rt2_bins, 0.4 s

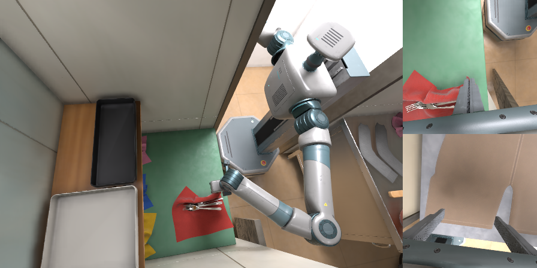R 492 -239 930, 0 0 -100, 0 -100 0, 128. L 474 439 846, 0 0 -100, -100 -4 0, 2. Base. Camera 697 551 1850, -16 -38 -91, -98 14 12

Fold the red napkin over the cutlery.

0 128 128 128 128 128 128 0 124 145 131 129 127 140 249 128 128 128
